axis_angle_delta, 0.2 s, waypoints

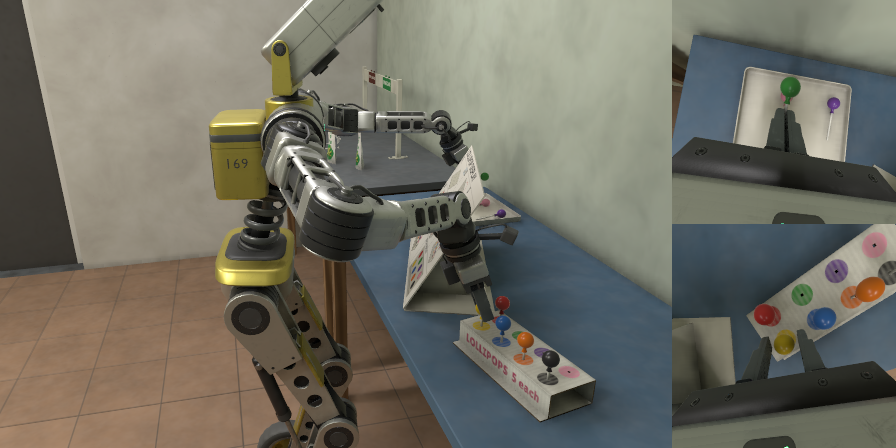R 392 -312 87, 36 0 -93, -1 -100 0, 36. L 576 457 103, 52 4 -86, 11 -99 1, 2. Base. Camera 98 -1196 610, 3 93 -36, 100 -4 -2

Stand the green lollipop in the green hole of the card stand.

right position: 0.0 0.0 -0.1; rotation: -0.41 -0.91 -0.02 0.8; gripper: 3.6
left position: 0.1 -4.1 4.7; rotation: -0.20 -0.41 -0.89 7.8; gripper: 0.0
base: 0.0 0.0 0.0
